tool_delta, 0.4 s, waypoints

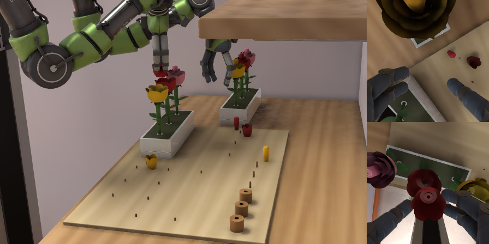R -75 307 1416, 0 100 0, 11 0 -99, 38, tips 0 -28 145, 12 26 146, -12 27 147. L 92 385 1534, 0 100 1, 61 0 -79, 51, tips 0 35 145, 12 -33 146, -12 -34 147. Base. Camera 546, -1 32 95, 100 4 0

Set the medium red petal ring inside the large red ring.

R500499506501501499485t500503499i500498500m500497499 L500500500500500500501t500501500i500499500m500499500 B500500500
